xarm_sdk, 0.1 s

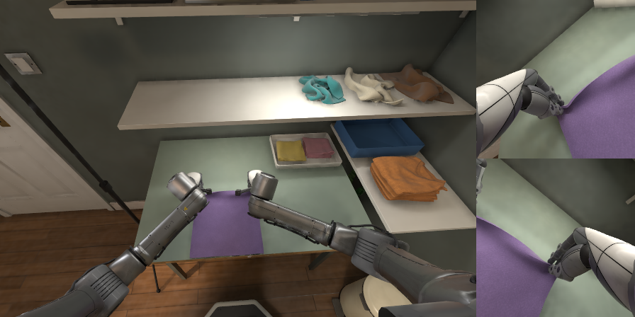R 600 -95 855, 1 0 -100, 100 1 1, 0, tips 17 42 134, 25 58 136, 6 57 135, -11 52 131. L 613 138 837, -4 0 -100, -100 5 4, 0, tips 17 -42 136, 27 -56 136, 7 -56 136, -11 -51 131. Base. Camera 132 -5 1623, 65 -4 -76, -6 -100 0
right.set_servo_cartesian([600.2, -94.5, 855.0, 179.6, 0.1, 90.9])
right.set_gripper_position(0)
right.move_thumb(17.1, 41.6, 134.0)
right.move_index(25.3, 57.6, 136.4)
right.move_middle(6.1, 57.2, 135.2)
right.move_ring(-11.4, 51.5, 131.2)
left.set_servo_cartesian([613.4, 137.6, 837.2, 177.8, -0.2, -92.6])
left.set_gripper_position(0)
left.move_thumb(17.0, -42.0, 135.9)
left.move_index(26.5, -56.4, 136.4)
left.move_middle(6.6, -56.0, 136.3)
left.move_ring(-11.4, -51.0, 130.9)
base.move(0.0, 0.0, 0.0)

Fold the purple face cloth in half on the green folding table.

right.set_servo_cartesian([609.9, -95.0, 846.9, 180.7, 0.1, 90.4])
right.move_thumb(18.1, 53.7, 130.0)
right.move_index(23.5, 47.9, 133.2)
right.move_middle(6.0, 54.7, 133.9)
right.move_ring(-11.4, 51.4, 131.2)
left.set_servo_cartesian([619.7, 141.3, 842.1, 177.7, -0.2, -92.1])
left.move_thumb(18.8, -60.2, 130.0)
left.move_index(23.2, -45.4, 132.4)
left.move_middle(6.2, -50.6, 133.6)
left.move_ring(-11.4, -50.8, 130.9)
base.move(0.1, 0.0, 0.0)
